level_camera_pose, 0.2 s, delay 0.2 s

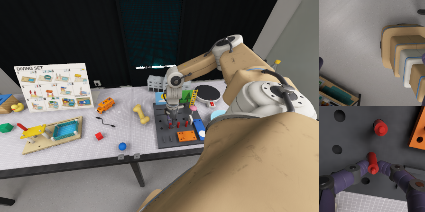R 65 574 427, 0 100 0, 29 0 -96, 6, tips 0 -10 145, 0 12 146. L -523 245 -107, 0 100 0, 64 0 77, 126, tips 0 75 146, 0 -74 147. Base. Head -50 45. Camera 1381, 0 71 71, 100 0 0
R516644357500600500529500404006t500500500i500500500 L369561223500600500564500577126t500500500i500500500 B500500500 E500500

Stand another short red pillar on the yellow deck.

R515636358500600500529500404000t500529481i500456467 E501500
